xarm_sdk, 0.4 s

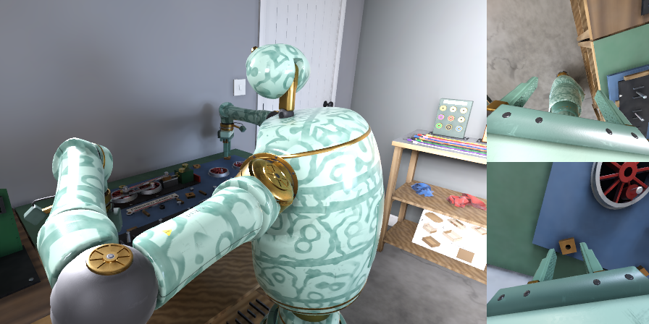R 529 -605 43, 0 1 -100, -19 98 1, 46. L 361 367 124, -1 -1 -100, 58 -82 0, 110. Base. Camera -58 717 508, 33 -88 -33, -93 -36 1
right.set_servo_cartesian([529.5, -604.9, 43.0, 179.6, 0.3, -169.1])
right.set_gripper_position(356)
left.set_servo_cartesian([360.8, 366.7, 124.0, 179.9, 0.4, 35.1])
left.set_gripper_position(850)
base.move(0.0, 0.0, 0.0)

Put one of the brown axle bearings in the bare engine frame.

right.set_servo_cartesian([528.0, -603.5, 24.9, 179.4, 0.2, -168.9])
left.set_servo_cartesian([361.0, 366.6, 123.9, 179.9, 0.5, 35.1])
